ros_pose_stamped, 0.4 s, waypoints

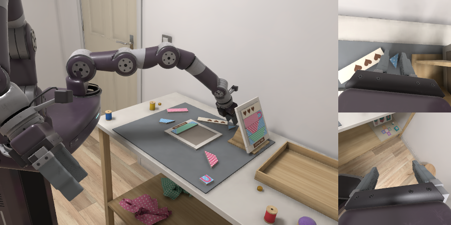R 286 -382 1096, 67 -12 -73, 31 -85 42, 94. L 680 429 851, 39 38 -84, 69 -73 -1, 32. Base. Camera 486 -745 1432, -9 90 -44, 99 12 5
right_pose: {position: {x: 0.2860, y: -0.3823, z: 1.0959}, orientation: {x: 0.902, y: 0.229, z: 0.333, w: 0.151}}
right_gripper: {position: 0.0940}
left_pose: {position: {x: 0.6799, y: 0.4294, z: 0.8511}, orientation: {x: -0.891, y: -0.353, z: -0.263, w: 0.107}}
left_gripper: {position: 0.0316}
base: {forward: 0.0000, left: 0.0000, turn_left: 0.000}

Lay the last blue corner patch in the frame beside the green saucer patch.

right_pose: {position: {x: 0.2860, y: -0.3824, z: 1.0959}, orientation: {x: 0.902, y: 0.228, z: 0.333, w: 0.151}}
left_pose: {position: {x: 0.6813, y: 0.4257, z: 0.8295}, orientation: {x: -0.891, y: -0.350, z: -0.269, w: 0.104}}
